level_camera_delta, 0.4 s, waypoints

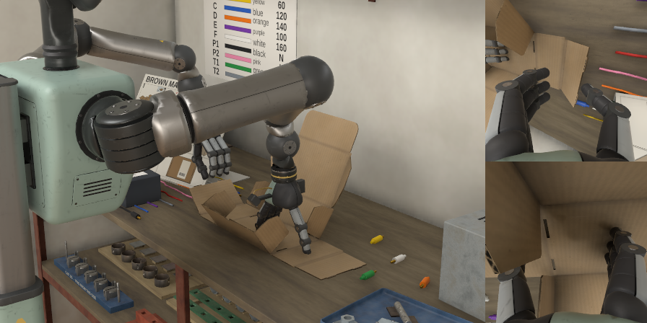R 95 723 1727, 3 100 4, -59 -1 81, 126, tips 0 -76 145, 23 74 146, 0 74 147, -23 74 147. L -89 646 1993, 21 93 -30, -58 37 73, 50, tips 0 34 145, 23 -34 146, 0 -34 146, -23 -34 146. Base. Camera 1591, 0 30 96, 100 1 0

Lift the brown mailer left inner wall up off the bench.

R500515499499500498491t500516505i500480506m500499499r500500500 L480512526485507487502t500502500i500499500m500500500r500499500 B500500500
